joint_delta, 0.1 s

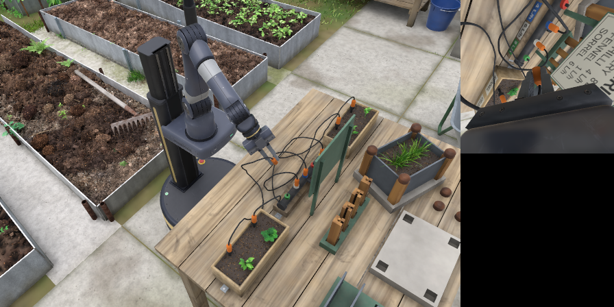R joints 19 15 95 29 35 -3, 554 -101 209, 65 8 -76, 40 81 42, 16. Torso joints 448. Base. Camera 1018 -818 1220, -45 48 -75, 77 63 -6

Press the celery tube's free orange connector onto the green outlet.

R441585429252437654484
